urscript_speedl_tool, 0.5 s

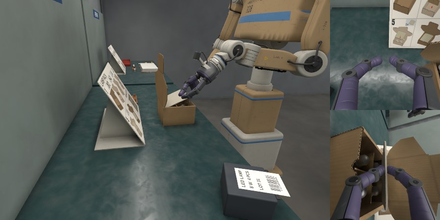R 107 289 915, -52 21 -83, -34 -94 -3, 0, tips 0 -7 146, 0 9 147. L 70 212 650, -72 66 -19, -25 0 97, 12, tips 0 16 143, 0 -13 143. Base. Camera 422, 1 39 92, 100 -2 0

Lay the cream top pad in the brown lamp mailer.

speedl(in_tool([0.000, 0.000, 0.000, 0.00, 0.00, 0.00]), a=5) # right
rq_move(226) # right
set_thumb([0.000, -0.019, 0.001]) # right
set_index([0.000, 0.015, 0.003]) # right
speedl(in_tool([0.000, 0.000, 0.000, 0.00, 0.00, 0.00]), a=5) # left
rq_move(210) # left
set_thumb([0.000, 0.011, 0.006]) # left
set_index([0.000, -0.020, 0.009]) # left
set_base([0.000, 0.000, 0.000])
